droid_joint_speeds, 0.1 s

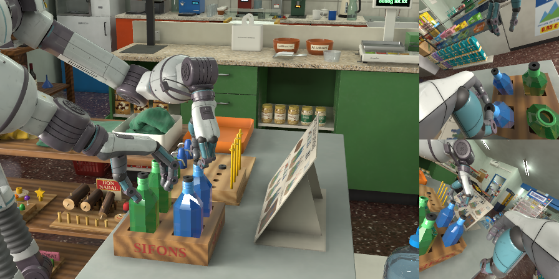R joints 41 105 -64 129 2 -9 83, 481 -446 256, 30 10 -95, 89 32 32, 49, tips 22 23 153, 30 93 154, 6 93 154. L joints 64 13 -61 95 58 -83 -5, 604 -165 206, -7 17 -98, -30 94 18, 9, tips 24 -37 134, 26 -76 136, 9 -55 79. Torso joints 554. Camera 538 -1571 743, 6 95 -32, 100 -6 1

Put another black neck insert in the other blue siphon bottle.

[0.00, 0.00, 0.00, 0.00, 0.00, 0.00, 0.00, 0.58, 0.000, 0.000, 0.000, 0.000, 0.000, 0.000, 0.000, 0.000, 0.000, 0.00, 0.00, 0.00, 0.00, 0.00, 0.00, 0.00, 0.94, 0.000, 0.025, 0.010, -0.005, -0.030, 0.010, 0.000, 0.000, 0.000, 0.000]
